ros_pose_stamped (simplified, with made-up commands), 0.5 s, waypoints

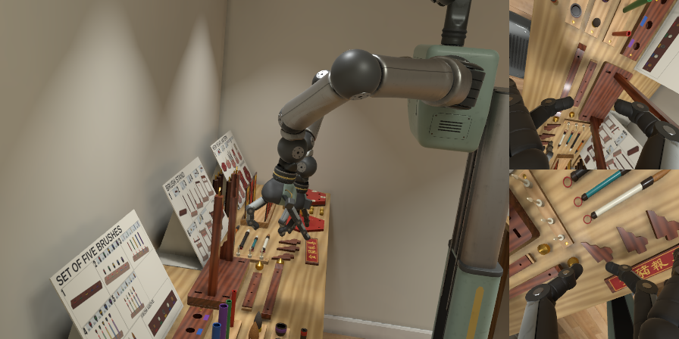R 463 -112 105, 16 2 -99, -40 -91 -9, 32, tips 0 -25 145, 23 102 129, 0 24 147, -23 102 129. L 486 264 240, 18 0 -98, 92 35 17, 53, tips 0 36 131, 23 -103 129, 0 -34 133, -23 -102 129. Base. Camera 344 1559 743, 14 -96 -25, -98 -17 9
right_pose: {position: {x: 0.4634, y: -0.1124, z: 0.1048}, orientation: {x: -0.975, y: 0.208, z: -0.076, w: 0.028}}
right_gripper: {position: 0.0318}
right_thumb: {thumb_x: 0.0000, thumb_y: -0.0255, thumb_z: 0.1450}
right_index: {index_x: 0.0230, index_y: 0.1023, index_z: 0.1288}
right_middle: {middle_x: 0.0000, middle_y: 0.0240, middle_z: 0.1466}
right_ring: {ring_x: -0.0230, ring_y: 0.1023, ring_z: 0.1288}
left_pose: {position: {x: 0.4861, y: 0.2643, z: 0.2402}, orientation: {x: 0.568, y: 0.818, z: 0.051, w: 0.073}}
left_gripper: {position: 0.0526}
left_thumb: {thumb_x: 0.0000, thumb_y: 0.0360, thumb_z: 0.1315}
left_index: {index_x: 0.0230, index_y: -0.1027, index_z: 0.1292}
left_middle: {middle_x: 0.0000, middle_y: -0.0344, middle_z: 0.1330}
left_ring: {ring_x: -0.0230, ring_y: -0.1023, ring_z: 0.1292}
base: {forward: 0.0000, left: 0.0000, turn_left: 0.000}

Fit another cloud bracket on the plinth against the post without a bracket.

right_pose: {position: {x: 0.4369, y: -0.1404, z: 0.1033}, orientation: {x: -0.997, y: -0.079, z: -0.005, w: -0.020}}
right_gripper: {position: 0.0316}
right_thumb: {thumb_x: 0.0000, thumb_y: -0.0258, thumb_z: 0.1453}
right_index: {index_x: 0.0230, index_y: 0.1010, index_z: 0.1302}
right_middle: {middle_x: 0.0000, middle_y: 0.0237, middle_z: 0.1468}
right_ring: {ring_x: -0.0230, ring_y: 0.1009, ring_z: 0.1303}
left_pose: {position: {x: 0.4862, y: 0.2649, z: 0.2405}, orientation: {x: 0.568, y: 0.818, z: 0.052, w: 0.074}}
left_gripper: {position: 0.0533}
left_thumb: {thumb_x: 0.0000, thumb_y: 0.0360, thumb_z: 0.1314}
left_index: {index_x: 0.0230, index_y: -0.1026, index_z: 0.1293}
left_middle: {middle_x: 0.0000, middle_y: -0.0343, middle_z: 0.1328}
left_ring: {ring_x: -0.0230, ring_y: -0.1020, ring_z: 0.1293}
base: {forward: 0.0001, left: -0.0003, turn_left: 0.000}
